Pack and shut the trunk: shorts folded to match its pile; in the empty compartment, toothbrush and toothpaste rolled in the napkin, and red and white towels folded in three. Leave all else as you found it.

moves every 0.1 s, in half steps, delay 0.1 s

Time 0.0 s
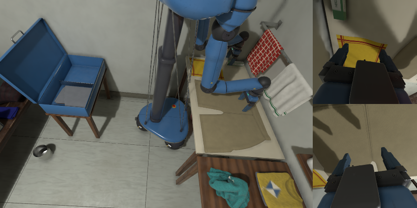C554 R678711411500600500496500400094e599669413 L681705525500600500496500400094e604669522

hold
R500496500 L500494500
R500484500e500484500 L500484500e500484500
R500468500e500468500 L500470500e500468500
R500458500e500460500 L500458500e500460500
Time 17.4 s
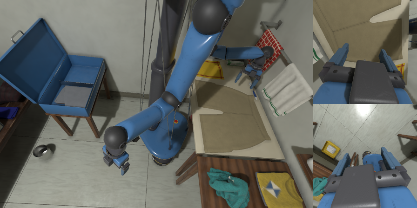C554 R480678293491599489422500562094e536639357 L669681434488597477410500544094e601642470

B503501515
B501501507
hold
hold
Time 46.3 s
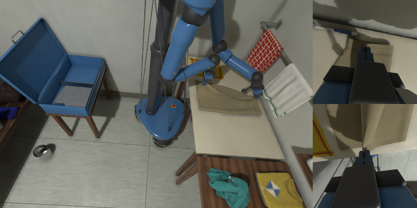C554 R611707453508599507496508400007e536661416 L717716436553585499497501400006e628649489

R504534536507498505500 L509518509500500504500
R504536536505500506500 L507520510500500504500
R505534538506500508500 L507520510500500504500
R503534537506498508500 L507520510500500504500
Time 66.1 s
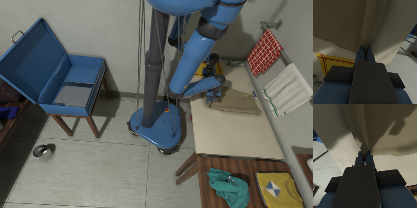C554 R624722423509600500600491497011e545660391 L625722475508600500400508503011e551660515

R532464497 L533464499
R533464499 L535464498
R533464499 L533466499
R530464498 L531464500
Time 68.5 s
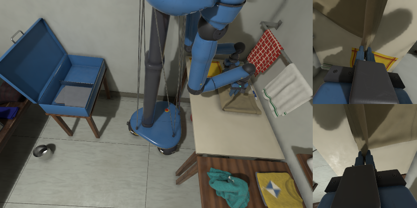C554 R654698422509600500600491497011e575661402 L656697473509600500400509504011e580661501

R520502499 L520502499
R539504498499500503500 L539504498501500502500
R547504499 L547504499499500503500
R547508499 L547508499499500503500
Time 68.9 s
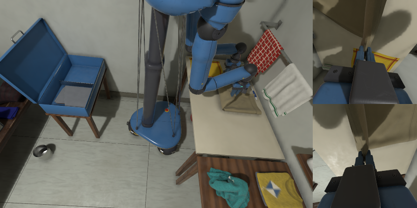C554 R658698422508600500600492497011e579660403 L660698473508600500400508504011e584660500

R542516499501500502500 L542516499
R537522497 L538520499
R537524497 L536524500
R539524498 L538526499500500500500
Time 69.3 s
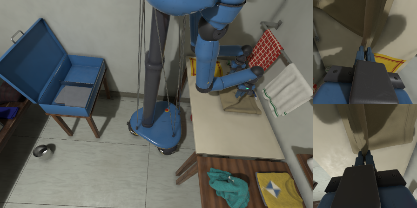C554 R669703421506600500600494497011e590658404 L671702473506600500400506504011e593657498

R539526498500500500500 L539526498
R539528498 L539526498
R539526498 L538526499500500500500
R538526499500500500500 L538526499
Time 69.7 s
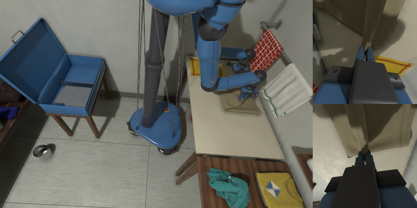C554 R678709421506600500600494497011e597655405 L680709473506600500400506504011e601654496

R536530500 L538530499500500500500
R535534498 L538534499
R537534497 L537536497
R538534499 L537536497
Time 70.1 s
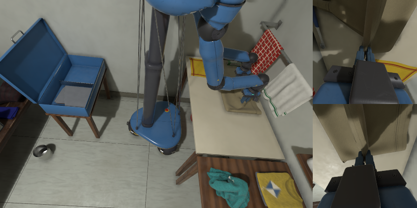C554 R686716421505600500600495497011e606651406 L688716472505600500400505504011e610650494

R538536499 L538534499
R536534500 L536534500
R529530499 L529530499
R521524498 L522524500
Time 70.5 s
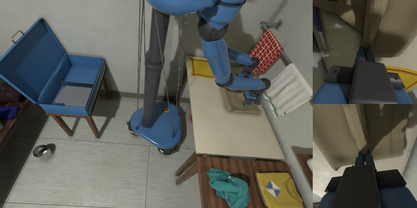C554 R695724421505600500600495497011e616644408 L696724472505600500400505504011e620643492

R513512498 L513512500
hold
R498500501
hold
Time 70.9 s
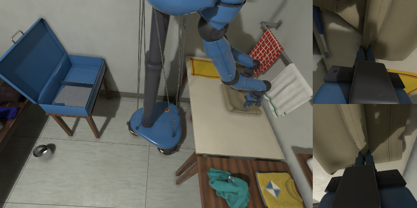C554 R697727420506600500600494497011e619642408 L699727472505600500400505504011e623641491

hold
hold
hold
R502502499
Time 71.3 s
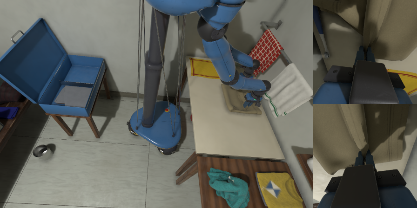C554 R697727420506600500600494497011e619643408 L699727472505600500400505504011e623641491

hold
hold
hold
R508498498499500498533 L506498499501500497533
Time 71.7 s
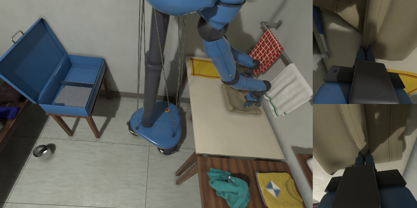C554 R697727420506600500600494497011e619642408 L699727472505600500400505504011e623641491

R515496499499500494500 L515498499500500496500
R519496497501500493500 L520496499499500494500
R516498496501500493500 L518494500500500491500
R511496499498500487500 L509496500500500487500
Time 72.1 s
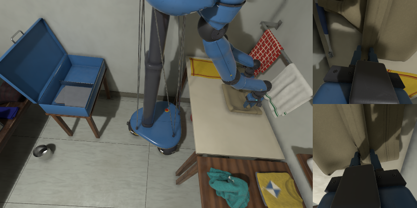C554 R701726420510599500599490497044e620642408 L702726472510599500401510504038e624640491

R504496500498500483500 L502496499499500485500
R506496499500500482500 L506498499498500483500
R515498499500502482500 L518498500499500480500
R522500500500502482500 L522500500500500482500
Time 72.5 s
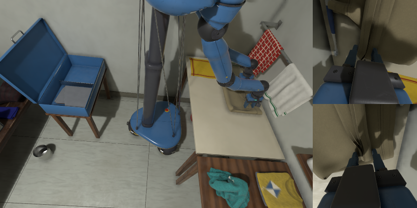C554 R703726420523597500597477496044e614646407 L705725472523597499403523504044e617645492

R524502499500500482500 L524500499500500482500
R526500498497500481500 L526500498500500482500
R526498498497500481500 L526500498499500480500
R524498499500500482500 L524500499499500480500
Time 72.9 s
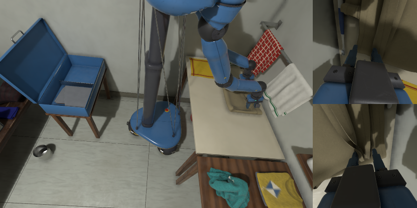C554 R709726419536593498593464497044e612647407 L711726471536593499407536504044e616646493

R524500499500500482500 L522500500498500483500
R524498499498500483500 L523496497499500485500
R522496500499500485500 L523496497499500485500
R521496501500500487500 L521496498499500485500
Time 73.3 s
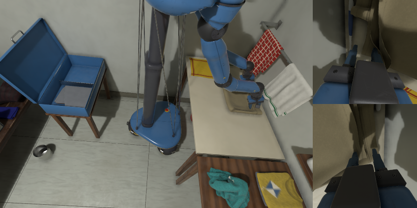C554 R714725419548588498588452497044e611648407 L716725471548588498412548503044e615646493

R520496499500500487500 L518496500500500487500
L511496499
R502500499
hold
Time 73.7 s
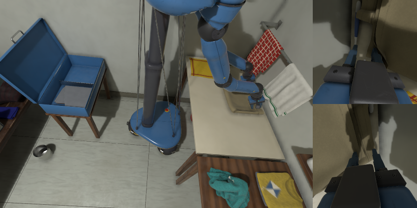C554 R716725419553585498585447497044e611648407 L718725471553585498415553503044e615646493

L500500500
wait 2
R500472500500500500526 L500472500500500500526
R497446499 L496446502
R474444497499500503500 L472444507499500503500
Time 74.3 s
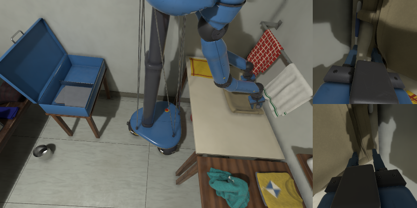C554 R717723419553585498585447497044e610648407 L718722471553585498415553503044e614647493

R449452496501500506500 L448452512499500507500
R438454497500500509500 L437456513500500509500
R435456495501500511500 L437458513501500511500
R432468494502500517500 L433468513502500517500
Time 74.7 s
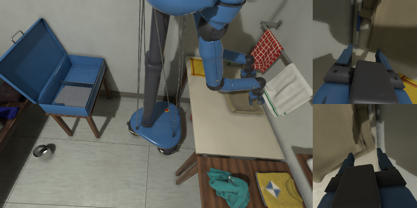C554 R707711418549587498587451497070e600654405 L709711473549587498413549503070e604653496

R429478493501500524500 L429478511502500526500
R428482491501500529500 L428484512501500529500
R427482492501500529500 L428482512501500529500
R425482493501500529500 L425482511503500528500
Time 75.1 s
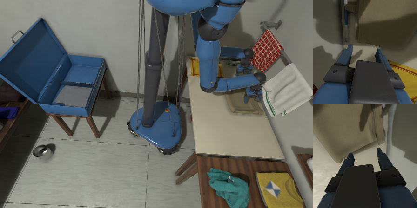C554 R690704417532595499595468496070e592657403 L692704476532595498405532504070e596657498

R424480491501500529500 L425480511503500528500
R426480490501500529500 L425480511501498529500
R431480492500500527500 L429482511501498529500
R457488495500500518500 L457488508500500518500
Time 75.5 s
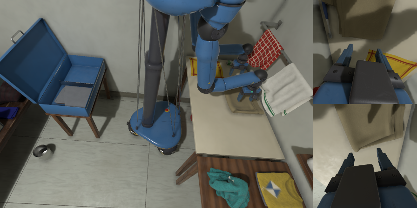C554 R673700415512599500599488496070e588658403 L675700478512599500401512503070e593658499

R486498498
hold
L500502500501500502500
hold
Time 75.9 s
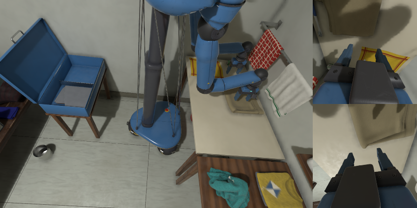C554 R670699414507600500600493496070e589658402 L672699479507600499400507504070e592658499

hold
hold
hold
hold
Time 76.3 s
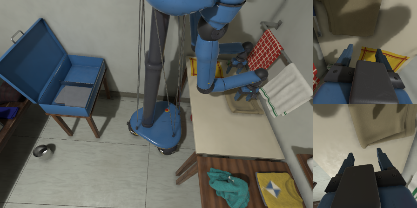C554 R670699414507600500600493496070e589658402 L672699479507600500400507504070e593658499

hold
hold
hold
R496530509500500496482 L495530485500500496482
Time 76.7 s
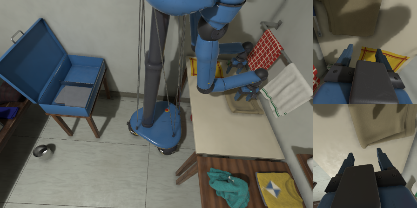C554 R670699414507600500600493496070e589658402 L672699479507600500400507504070e593658499

R494562519500500491500 L489562470501500493500
R491572522500500491500 L487572464500500491500
R490570521500500491500 L488570463499500489500
R493570521500500491500 L487572464500500491500
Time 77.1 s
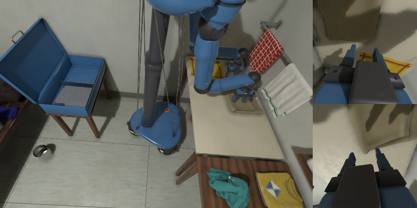C554 R669710418511599500599489496055e584660403 L670710474511599500401511504052e588659499

R494568519500500491500 L488568468498500492500
R495552512 L493552481
R497534504 L497534495
R500524500 L499526498
